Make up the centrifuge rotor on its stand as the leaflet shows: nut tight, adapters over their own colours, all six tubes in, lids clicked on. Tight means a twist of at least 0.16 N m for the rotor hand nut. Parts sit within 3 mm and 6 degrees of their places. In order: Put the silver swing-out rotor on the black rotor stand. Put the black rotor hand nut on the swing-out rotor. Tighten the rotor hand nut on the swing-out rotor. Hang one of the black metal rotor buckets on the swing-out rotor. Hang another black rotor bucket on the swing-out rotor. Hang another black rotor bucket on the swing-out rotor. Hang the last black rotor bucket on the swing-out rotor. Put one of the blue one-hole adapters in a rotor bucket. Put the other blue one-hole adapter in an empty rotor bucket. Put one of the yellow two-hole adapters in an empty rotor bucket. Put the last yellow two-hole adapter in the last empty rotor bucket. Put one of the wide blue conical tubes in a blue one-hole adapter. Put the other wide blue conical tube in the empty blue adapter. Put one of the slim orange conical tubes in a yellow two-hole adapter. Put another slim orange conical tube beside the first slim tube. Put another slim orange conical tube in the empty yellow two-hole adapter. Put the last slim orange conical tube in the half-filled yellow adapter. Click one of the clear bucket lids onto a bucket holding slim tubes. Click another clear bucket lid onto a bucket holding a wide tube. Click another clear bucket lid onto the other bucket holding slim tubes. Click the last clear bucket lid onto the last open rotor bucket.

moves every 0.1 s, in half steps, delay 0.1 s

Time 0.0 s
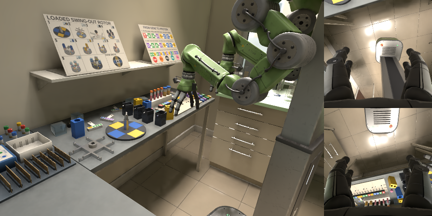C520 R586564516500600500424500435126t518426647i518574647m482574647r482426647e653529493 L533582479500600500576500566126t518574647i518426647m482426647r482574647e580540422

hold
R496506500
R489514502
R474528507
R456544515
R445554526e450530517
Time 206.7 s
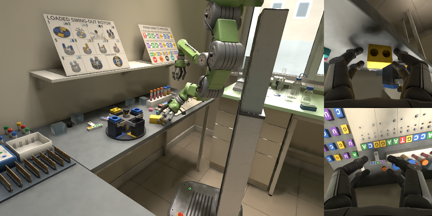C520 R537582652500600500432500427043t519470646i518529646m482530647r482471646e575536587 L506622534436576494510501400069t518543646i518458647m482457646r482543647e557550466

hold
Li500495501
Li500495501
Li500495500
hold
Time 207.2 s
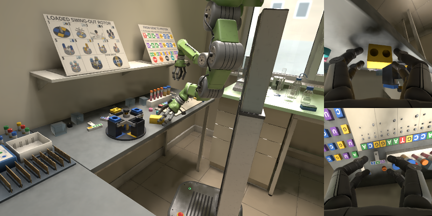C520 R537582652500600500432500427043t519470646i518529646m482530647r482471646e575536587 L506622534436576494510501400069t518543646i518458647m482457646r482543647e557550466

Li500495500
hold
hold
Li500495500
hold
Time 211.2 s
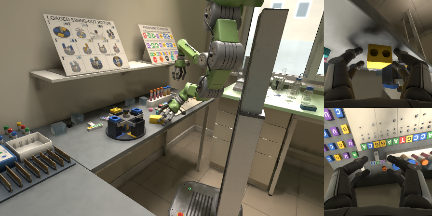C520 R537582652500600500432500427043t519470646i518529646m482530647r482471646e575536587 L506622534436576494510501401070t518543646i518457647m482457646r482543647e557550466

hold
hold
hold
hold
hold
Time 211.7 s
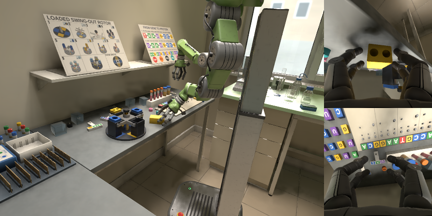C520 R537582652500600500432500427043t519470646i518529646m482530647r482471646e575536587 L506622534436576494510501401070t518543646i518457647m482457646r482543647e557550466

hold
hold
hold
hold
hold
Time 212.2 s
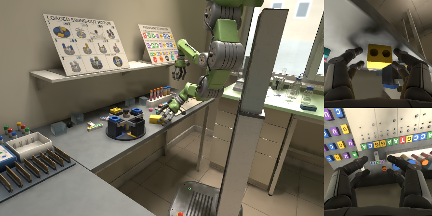C520 R537582652500600500432500427043t519470646i518529646m482530647r482471646e575536587 L506622534436576494510501401070t518543646i518457647m482457646r482543647e557550466

hold
hold
hold
hold
hold
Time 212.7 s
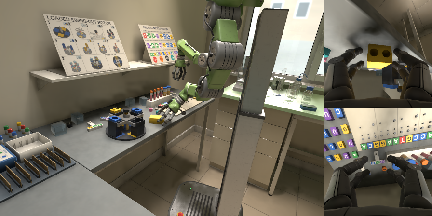C520 R537582652500600500432500427043t519470646i518529646m482530647r482471646e575536587 L506622534436576494510501401070t518543646i518457647m482457646r482543647e557550466

hold
hold
hold
hold
hold
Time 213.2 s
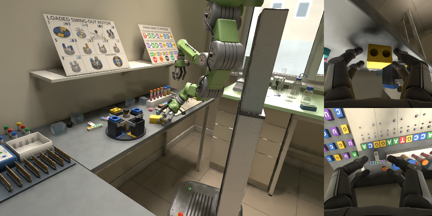C520 R537582652500600500432500427043t519470646i518529646m482530647r482471646e575536587 L506622534436576494510501401070t518543646i518457647m482457646r482543647e557550466

hold
hold
hold
hold
hold
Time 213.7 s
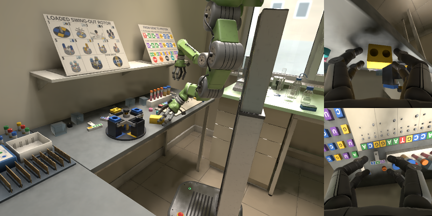C520 R537582652500600500432500427043t519470646i518529646m482530647r482471646e575536587 L506622534436576494510501401070t518543646i518457647m482457646r482543647e557550466

hold
hold
Li500497501
hold
hold
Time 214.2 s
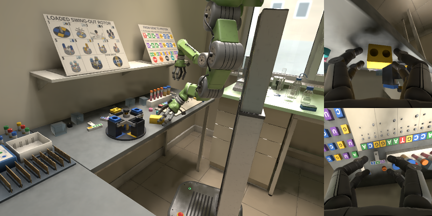C520 R537582652500600500432500427043t519470646i518529646m482530647r482471646e575536587 L506622534436576494510501401070t518543646i518457647m482457646r482543647e557550466

Lt500497501i500501501m500503501r500497500
Lt500491501i500508500m500509501r500492500
Lt500488500i500512500m500512500r500488500
Lt500489500m500512500r500488500
Lt500494500i500511500m500505500r500495500
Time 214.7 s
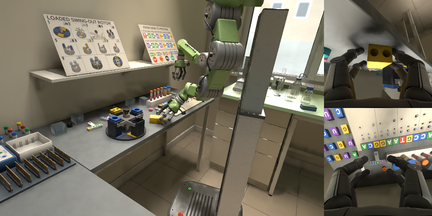C520 R537583652500600500432500427043t519470646i518529646m482530647r482471646e575536587 L506622535436576494510501401054t518534647i518463647m482466647r482533647e557550466

Lt500501500i500505500m500499500r500495500
Li500505500
Lt500494499i500506499m500508499r500494499
Lt500484496i500520495m500522495r500481495
Lt500476493i500532490m500533489r500470489
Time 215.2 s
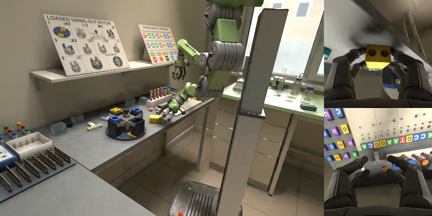C520 R537583652500600500432500427043t519470646i518529646m482530647r482471646e575536587 L506622535436576494510501401047t518531647i518468646m482466647r482529647e557550466

Lt500476492i500534488m500537487r500467487
Lm500536487
Lt500478493i500532489r500469488
Lm500534488
Lt500479493i500531489r500470488
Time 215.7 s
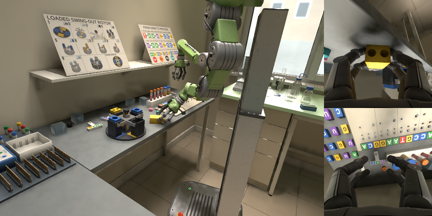C520 R537583652500600500432500427043t519470646i518529646m482530647r482471646e575536587 L506623535436576494510501401045t518530646i518469646m482467647r482528646e557550466

hold
L502502494
hold
L501500496
L502488501500504496500
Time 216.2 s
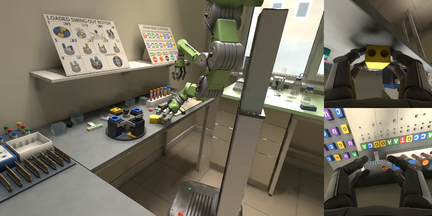C520 R537583652500600500432500427043t519470646i518529646m482530647r482471646e575536587 L506623535436576494510500401045t518530646i518469646m482467647r482528646e557550466

L502472507499508491500
L498452521498516482500
L498438532498524473500
L498436532496528471500
L495442528495532470500
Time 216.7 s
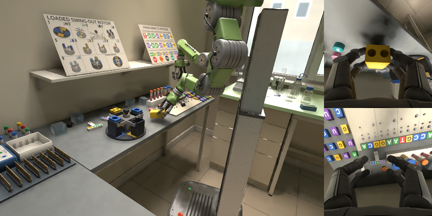C520 R537582652500600500432500427043t519470646i518529646m482530647r482471646e575536587 L506611541451587502493498400045t518530646i518469646m482467647r482528646e557547466

L492456520493536469500
L491468512492538471500
L492478505489540474500
L493486502486544475500
L494492500483546476500
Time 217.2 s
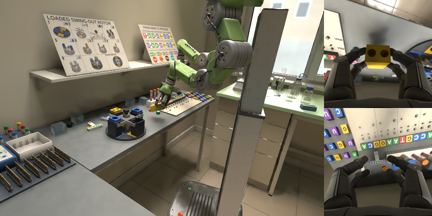C520 R537583652500600500432500427043t519470646i518529646m482530647r482471646e575536587 L504603545477597506456495410045t518530646i518469646m482467647r482528646e554543472

L494494498481546477500
L496494499478548479500
L496496499478548480500
L496496500477548482500
L496498499474548485500
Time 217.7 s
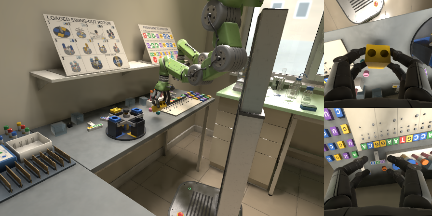C520 R537583652500600500432500427043t519470646i518529646m482530647r482471646e575536586 L503602545497600492421492440045t518530646i518469646m482467647r482528646e546540484

L496498499472548489500
L498498499473548492500
L500498500474546494500
L501500498474546496500
L499502497473546498500
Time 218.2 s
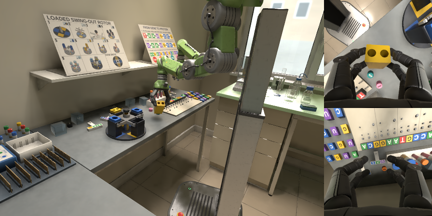C520 R537583652500600500432500427043t519470646i518529646m482530647r482471646e575536586 L502602544495594467402489483045t518530646i518469646m482467647r482528646e541537496

L500502496474544501500
L498502495473542504500
L498504495474540507500
L498506495476538508500
L497510492475538509500
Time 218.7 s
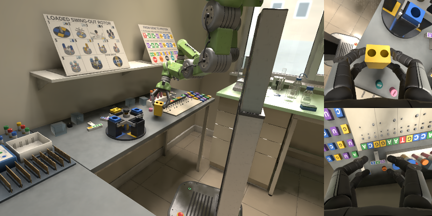C520 R537583652500600500432500427043t519470646i518529646m482530647r482471646e575536586 L501604543476583450404487525045t518530646i518469646m482467647r482528646e543539503

L493512491476536512500
L492516488478534513500
L490518487480528514500
L488520487482520514500
L488518487487512510500
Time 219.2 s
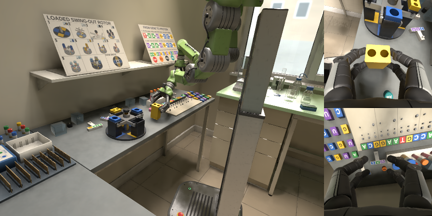C520 R537583652500600500432500427043t519470646i518529646m482530647r482471646e575536586 L497608540452567444417484553045t518530646i518469646m482467647r482528646e547544504

L491514490493506506500
L497508492497504503500
L501502496499502502500
hold
hold
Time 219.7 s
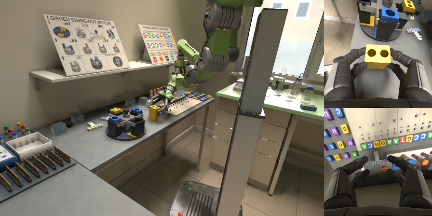C520 R537583652500600500432500427043t519470646i518529646m482530647r482471646e575536586 L496610539448564443419484556045t518530646i518469646m482467647r482528646e547545504

L501498498
hold
hold
hold
hold
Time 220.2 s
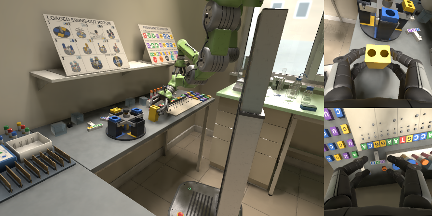C520 R537583652500600500432500427043t519470646i518529646m482530647r482471646e575536586 L496610539448564443419484556045t518530646i518469646m482467647r482528646e547545504

hold
hold
hold
hold
hold
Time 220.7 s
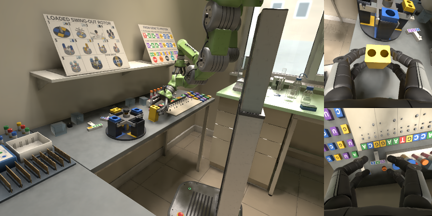C520 R537583652500600500432500427043t519470646i518529646m482530647r482471646e575536586 L496610539448564443419484556045t518530646i518469646m482467647r482528646e547545504

hold
hold
hold
hold
hold
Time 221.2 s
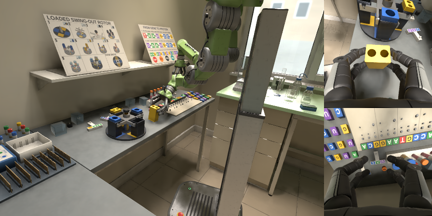C520 R537583652500600500432500427043t519470646i518529646m482530647r482471646e575536586 L496610539448564443419484556045t518530646i518469646m482467647r482528646e547545504

hold
hold
hold
hold
hold
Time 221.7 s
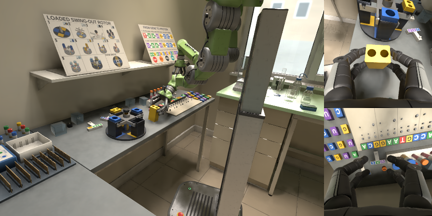C520 R537583652500600500432500427043t519470646i518529646m482530647r482471646e575536586 L496610539448564443419484556045t518530646i518469646m482467647r482528646e547545504

hold
hold
hold
hold
hold
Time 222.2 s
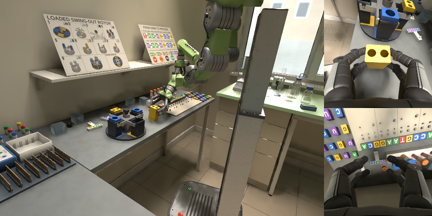C520 R537583652500600500432500427043t519470646i518529646m482530647r482471646e575536586 L496610539448564443419484556045t518530646i518469646m482467647r482528646e547545504

hold
hold
hold
hold
hold
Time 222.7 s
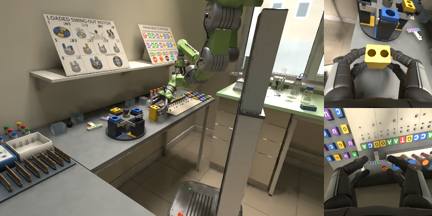C520 R537583652500600500432500427043t519470646i518529646m482530647r482471646e575536586 L496610539448564443419484556045t518530646i518469646m482467647r482528646e547545504

hold
hold
hold
hold
hold
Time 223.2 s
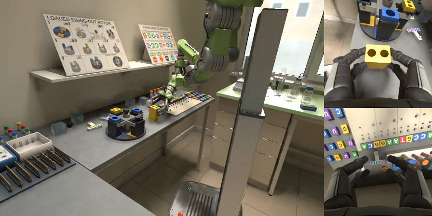C520 R537583652500600500432500427043t519470646i518529646m482530647r482471646e575536586 L496610539448564443419484556045t518530646i518469646m482467647r482528646e547545504

hold
hold
hold
hold
hold
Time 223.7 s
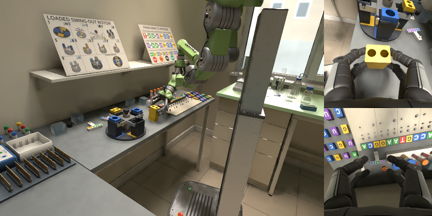C520 R537583652500600500432500427043t519470646i518529646m482530647r482471646e575536586 L496610539448564443419484556045t518530646i518469646m482467647r482528646e547545504

hold
hold
Li500531490m500535487r500470489
hold
hold
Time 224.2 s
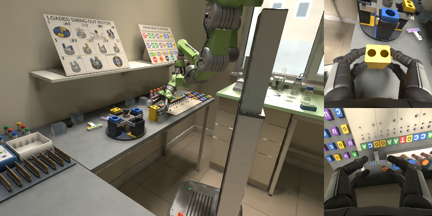C520 R537583652500600500432500427043t519470646i518529646m482530647r482471646e575536586 L496610539448564443419484556045t518530646i518469646m482467647r482528646e547545504

hold
hold
hold
hold
hold
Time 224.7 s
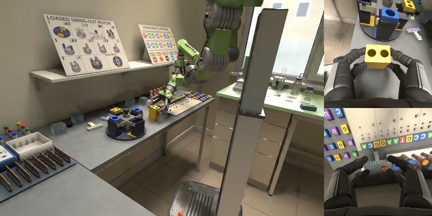C520 R537583652500600500432500427043t519470646i518529646m482530647r482471646e575536586 L496610539448564443419484556045t518530646i518469646m482467646r482528646e547545504

hold
hold
hold
hold
hold
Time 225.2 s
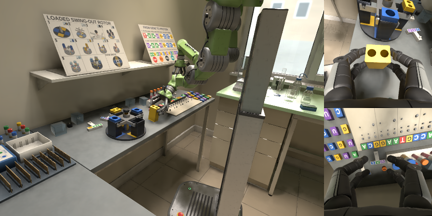C520 R537583652500600500432500427043t519470646i518529646m482530647r482471646e575536586 L496610539448564443419484556045t518530646i518469646m482467646r482528646e547545504

hold
hold
hold
L501500498496500494500
L501504498491500484500
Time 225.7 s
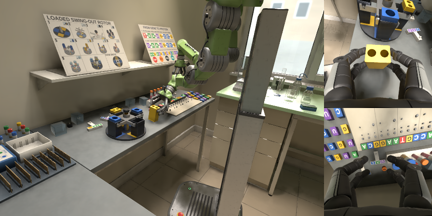C520 R537583652500600500432500427043t519470646i518529646m482530647r482471646e575536586 L496610539449564442419486557045t518530646i518469646m482467646r482528646e546545504

L501506498492500482500
L501510498495500490500
L501510498
hold
L501498496
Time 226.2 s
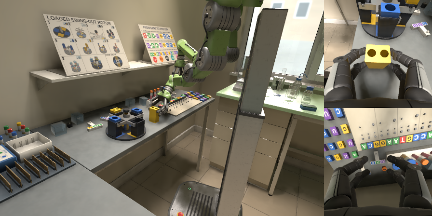C520 R537583652500600500432500427043t519470646i518529646m482530647r482471646e575536586 L496612539454565440418495557045t518530646i518469646m482467647r482528646e545544508

hold
hold
hold
hold
hold
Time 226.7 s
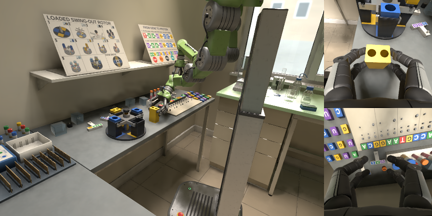C520 R537583652500600500432500427043t519470646i518529646m482530647r482471646e575536586 L496612539454565440418495557045t518530646i518469646m482467646r482528646e545544507

hold
hold
hold
hold
hold
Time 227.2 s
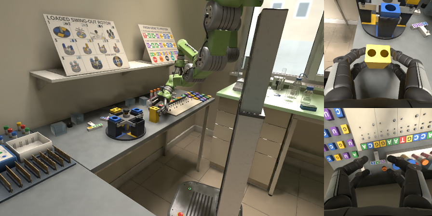C520 R537583652500600500432500427043t519470646i518529646m482530647r482471646e575536586 L496612539454565440418495557045t518530646i518469646m482467646r482528646e545544507

hold
hold
hold
hold
hold
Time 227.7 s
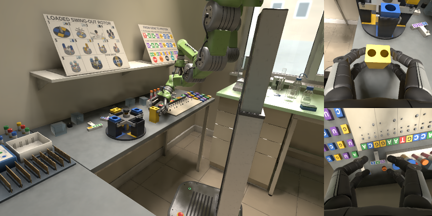C520 R537583652500600500432500427043t519470646i518529646m482530647r482471646e575536586 L496612539454565440418495557045t518530646i518469646m482467646r482528646e545544507

hold
hold
hold
hold
hold
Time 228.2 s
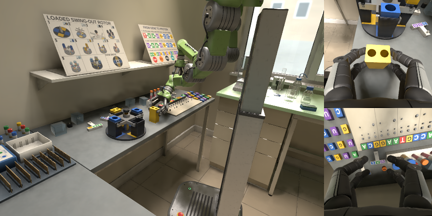C520 R537583652500600500432500427043t519470646i518529646m482530647r482471646e575536586 L496612539454565440418495557045t518530646i518469646m482467646r482528646e545544507

hold
hold
hold
hold
hold
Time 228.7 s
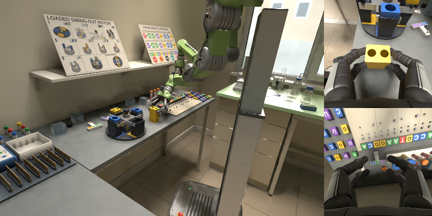C520 R537583652500600500432500427043t519470646i518529646m482530647r482471646e575536586 L496612539454565440418495557045t518530646i518469646m482467646r482528646e545544507

hold
hold
hold
hold
hold
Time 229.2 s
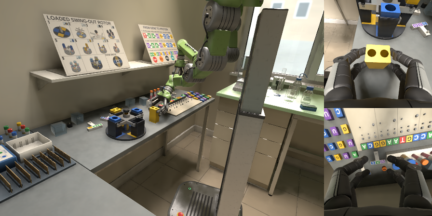C520 R537583652500600500432500427043t519470646i518529646m482530647r482471646e575536586 L496612539454565440418495557045t518530646i518469646m482467646r482528646e545544507

hold
hold
hold
hold
hold
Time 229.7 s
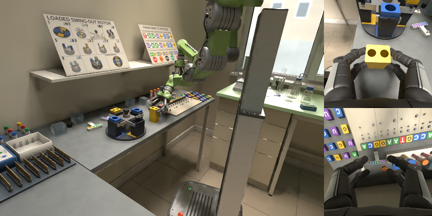C520 R537583652500600500432500427043t519470646i518529646m482530647r482471646e575536586 L496612539454565440418495557045t518530646i518469646m482467646r482528646e545544507

hold
hold
hold
hold
hold
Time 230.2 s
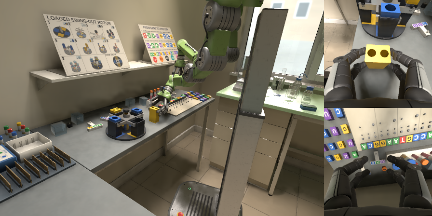C520 R537583652500600500432500427043t519470646i518529646m482530647r482471646e575536586 L496612539454565440418495557045t518530646i518469646m482467646r482528646e545544507

hold
hold
hold
hold
hold
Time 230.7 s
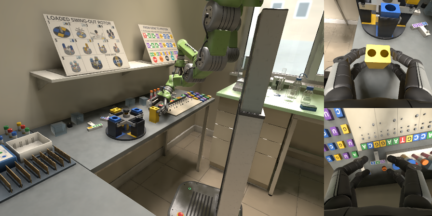C520 R537583652500600500432500427043t519470646i518529646m482530647r482471646e575536586 L496612539454565440418495557045t518530646i518469646m482467646r482528646e545544507

hold
hold
hold
hold
hold
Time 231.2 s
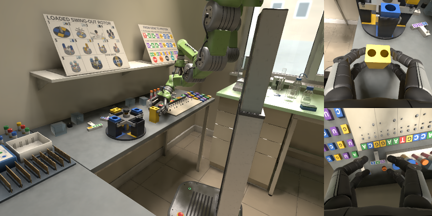C520 R537583652500600500432500427043t519470646i518529646m482530647r482471646e575536586 L496612539454565440418495557045t518530646i518469646m482467646r482528646e545544507

hold
hold
hold
hold
hold
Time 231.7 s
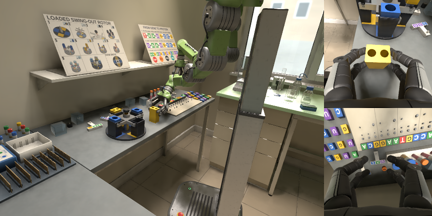C520 R537583652500600500432500427043t519470646i518529646m482530647r482471646e575536586 L496612539454565440418495557045t518530646i518469646m482467646r482528646e545544507

hold
hold
hold
hold
hold
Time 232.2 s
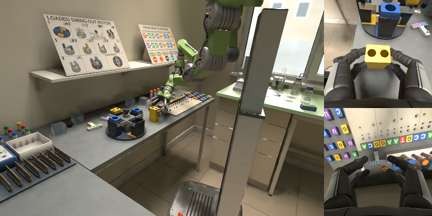C520 R537583652500600500432500427043t519470646i518529646m482530647r482471646e575536586 L496612539454565440418495557045t518530646i518469646m482467646r482528646e545544507

hold
hold
hold
hold
hold
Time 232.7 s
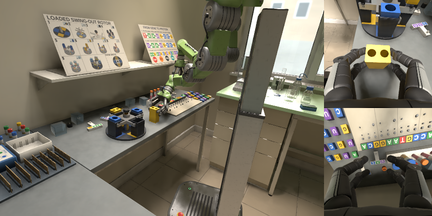C520 R537583652500600500432500427043t519470646i518529646m482530647r482471646e575536586 L496612539454565440418495557045t518530646i518469646m482467646r482528646e545544507

hold
hold
hold
hold
hold
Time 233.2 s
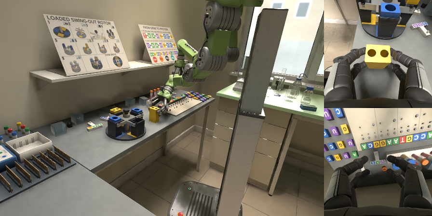C520 R537583652500600500432500427043t519470646i518529646m482530647r482471646e575536586 L496612539454565440418495557045t518530646i518469646m482467646r482528646e545544507

hold
hold
hold
hold
hold
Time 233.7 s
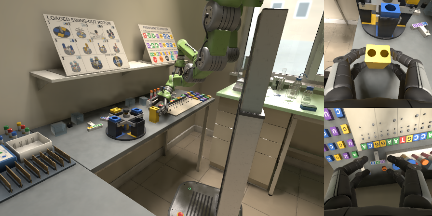C520 R537583652500600500432500427043t519470646i518529646m482530647r482471646e575536586 L496612539454565440418495557045t518530646i518469646m482467646r482528646e545544507

hold
hold
hold
hold
hold
